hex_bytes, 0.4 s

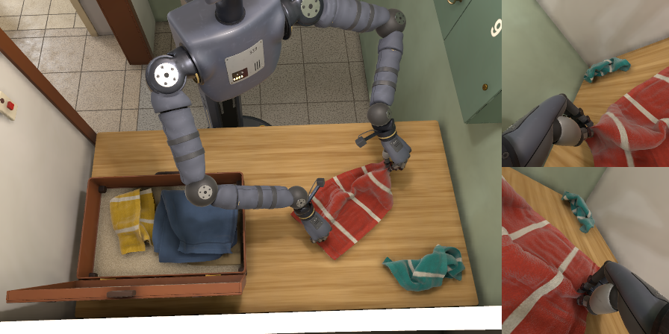R 214 1382 275, 4 100 -4, 72 -6 -69, 0, tips 15 37 125, 22 52 126, 1 52 126, -12 47 121, -28 49 109. L 454 1266 474, 9 99 -10, -66 14 74, 0, tips 15 -38 126, 22 -53 126, 4 -52 126, -12 -47 122, -28 -49 109. Base. Camera 1402, -2 94 35, 100 2 0

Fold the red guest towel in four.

7D9808725800800800FFF8008008008008008008008008008008008008008008007FF7F57CB800800800FFF800800800800800800800800800800800800800800800800800800
